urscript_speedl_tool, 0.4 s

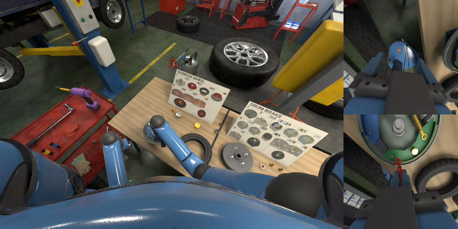R -70 767 293, 1 100 -1, 88 0 48, 10. L -292 786 219, 0 100 1, 88 -1 47, 94. Base. Camera 892, 0 85 53, 100 0 0

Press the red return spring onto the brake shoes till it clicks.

speedl(in_tool([0.095, -0.058, 0.015, 0.00, 0.00, -0.69]), a=5) # right
rq_move(255) # right
speedl(in_tool([0.000, 0.000, 0.000, 0.00, 0.00, 0.00]), a=5) # left
rq_move(0) # left
set_base([0.000, 0.000, 0.000])
